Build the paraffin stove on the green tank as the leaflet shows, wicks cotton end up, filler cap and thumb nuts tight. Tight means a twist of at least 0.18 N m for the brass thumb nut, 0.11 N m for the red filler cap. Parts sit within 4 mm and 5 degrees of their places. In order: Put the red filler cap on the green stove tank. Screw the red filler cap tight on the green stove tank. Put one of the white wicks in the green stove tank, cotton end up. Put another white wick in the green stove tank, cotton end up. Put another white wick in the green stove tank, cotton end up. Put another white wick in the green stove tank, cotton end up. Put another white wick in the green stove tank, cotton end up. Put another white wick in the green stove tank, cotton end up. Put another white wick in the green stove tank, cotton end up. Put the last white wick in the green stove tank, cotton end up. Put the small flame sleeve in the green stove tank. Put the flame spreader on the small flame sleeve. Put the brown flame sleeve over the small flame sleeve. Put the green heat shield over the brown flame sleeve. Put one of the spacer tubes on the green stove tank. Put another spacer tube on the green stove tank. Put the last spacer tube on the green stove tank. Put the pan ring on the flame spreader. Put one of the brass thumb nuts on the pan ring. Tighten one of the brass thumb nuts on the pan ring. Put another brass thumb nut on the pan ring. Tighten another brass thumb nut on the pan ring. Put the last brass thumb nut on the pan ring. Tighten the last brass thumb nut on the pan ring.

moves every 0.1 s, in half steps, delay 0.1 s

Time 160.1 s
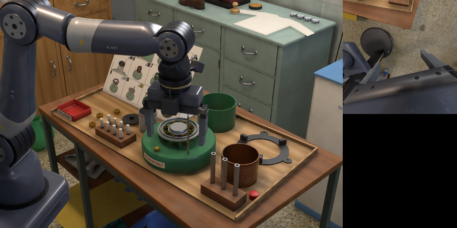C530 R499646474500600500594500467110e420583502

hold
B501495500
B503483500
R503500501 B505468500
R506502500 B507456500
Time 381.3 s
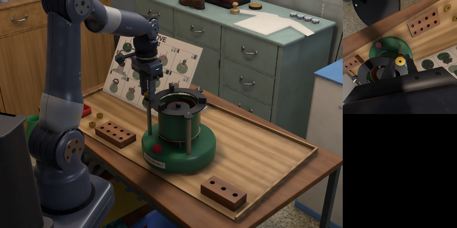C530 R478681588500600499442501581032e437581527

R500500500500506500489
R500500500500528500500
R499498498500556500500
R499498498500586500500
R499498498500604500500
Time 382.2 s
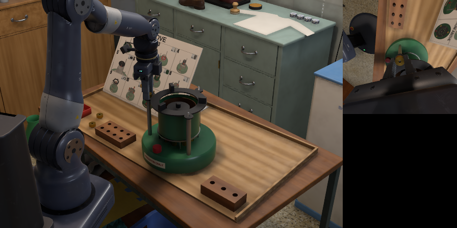C530 R478681588499600500541501591024e437581527

R499498498498612501500
R499498498498612501500
R499498498498612501500
R500498500500614500500
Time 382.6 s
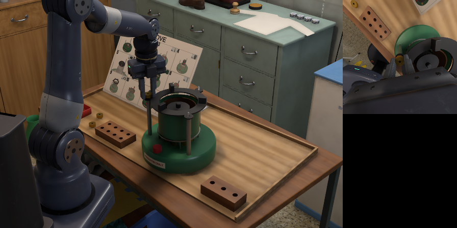C530 R478681588499600500596501529024e437581527

R502498499500612500500
R502498499498612501500
R502498499498612501500
R502498499499612498500
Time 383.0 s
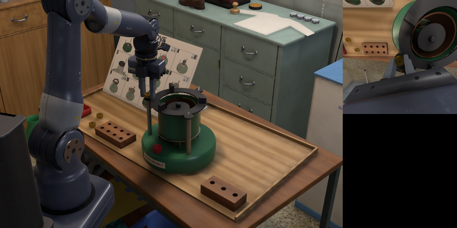C530 R478681588499600499584500446024e437581527

R502498499499614498500
R501498497499614498500
R501498497499612498500
R501498497500610500500
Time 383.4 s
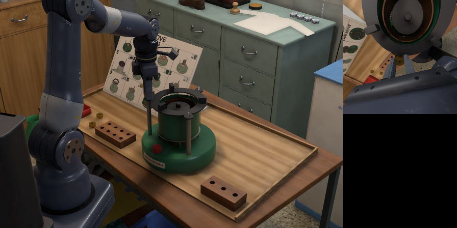C530 R478681589499600499513499401024e437581527

R501498497500612500500
R501498497500614500500
R501498497498614501500
R501498497498614501500
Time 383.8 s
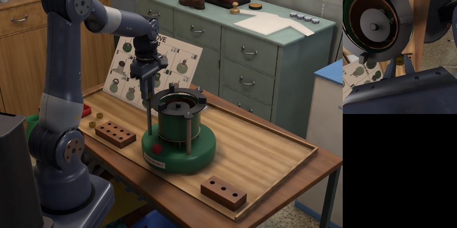C530 R478681589499600500434500424024e437581527

R501498497497612499500
R501498497497610499500
R501498497500592500500
R501500497500568500515
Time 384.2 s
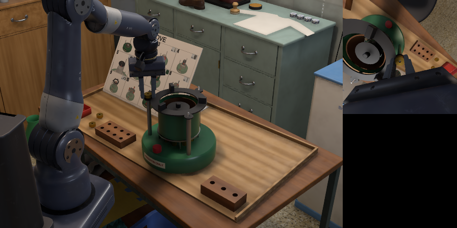C530 R478681589499600499400499499024e437581528

R501498497500514500508
R500498500500456500500
R500500500500416500500
R499500498500396500500
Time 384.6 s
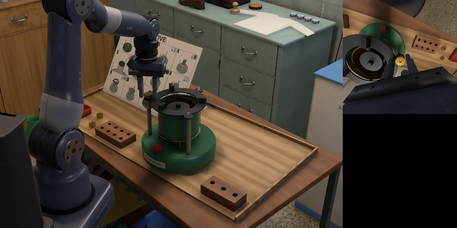C530 R478681589499600499400500504032e437581528

R499500498500388500500
R499500498500386500500
R500500500501386502500
R500498500501388502500
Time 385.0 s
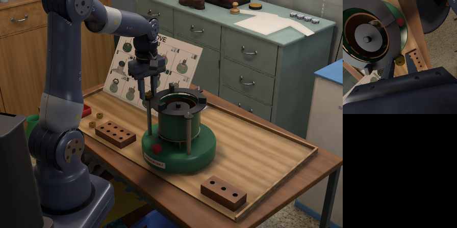C530 R478681588500600499423499436032e437581528

R499498498502388499500
R499500498502386499500
R499500498500388500500
R500500500501388502500
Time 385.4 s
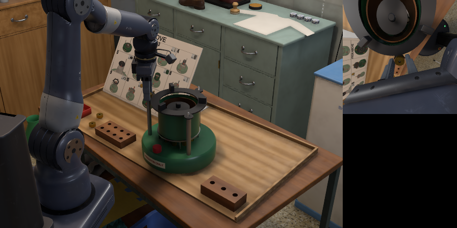C530 R478681588500600500499500400032e437581527

R500498500501386502500
R502498499500386500500
R501500497500386500500
R499500498500388500500
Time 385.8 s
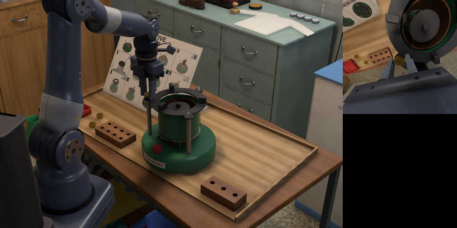C530 R478681589500600499575500434032e437581527

R499500498500388500500
R500498500500386500500
R500500500500386500500
R500500500502388499500
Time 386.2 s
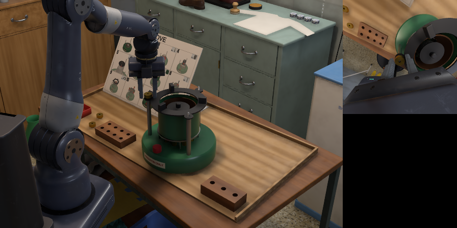C530 R478681588500600499597501525032e437581528

R499500498501388502500
R499498498500388500500
R500498500500386500500
R499498498500388500500
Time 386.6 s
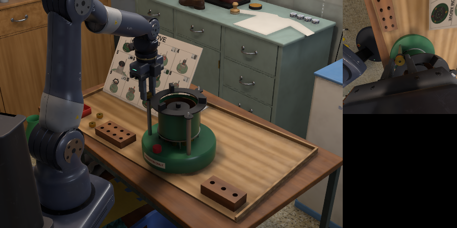C530 R478681588500600499546501589032e437581528

R501500497501386502500
R501500497503390501500
R500500500502408499500
R500498500500432500487
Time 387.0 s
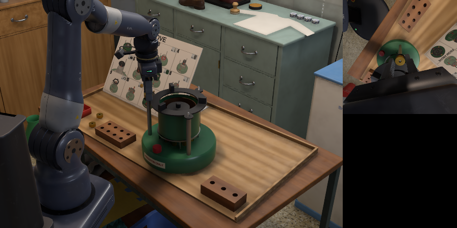C530 R478681588499600500465500594032e437581527

R500498500500486500500
R499500498500542500500
R499500498500578500500
R499500498500598500492
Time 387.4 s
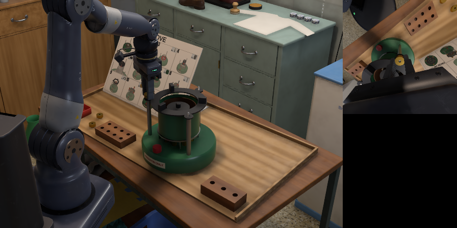C530 R478681589500600499460500592024e437581527

R499500498500604500500
R499500498500608500500
R499500498498606501500
R499500498498606501500
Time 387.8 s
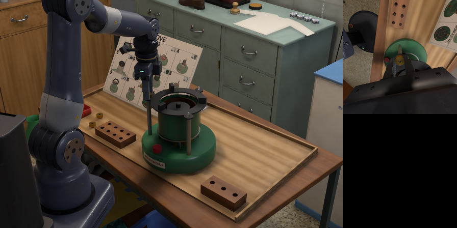C530 R478681588500600500545500589024e437581527

R499500498498604501500
R500500500498604501500
R500500500498608501500
R500500500498604501500
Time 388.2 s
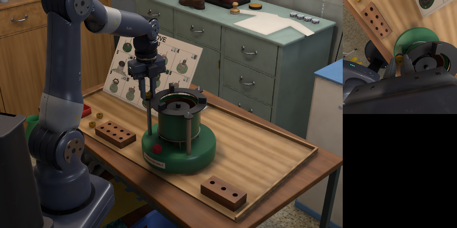C530 R478681588500600500596500529024e437581527

R500500500500588500500
R500500500500568500500
R500500500500538500500
hold
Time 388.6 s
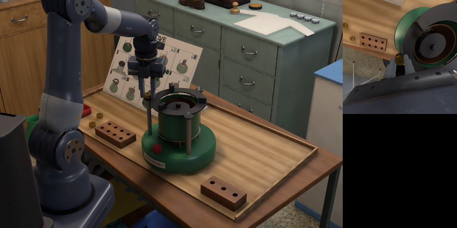C530 R478681588500600500596500473024e437581527

R502500499500502500500
hold
R502500499500504500500
R502500499500526500500
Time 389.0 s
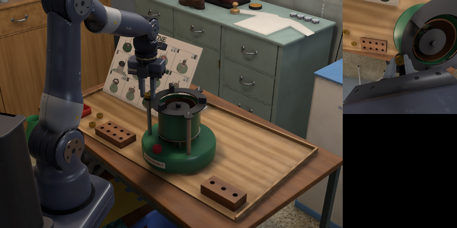C530 R478681588500600500595500468024e437581527

R500500500500552500500
R502500499500562500500
R502500499500562500500
R502500499498564501500
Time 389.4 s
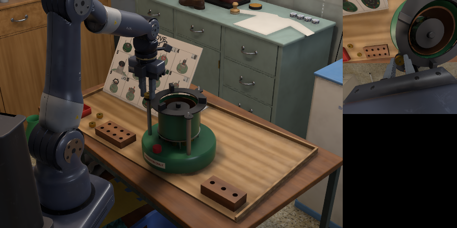C530 R478681588500600500576500435024e437581527

R502500499498562501500
R502500499500546500500
R502500499500530500500
R500500500500496500500
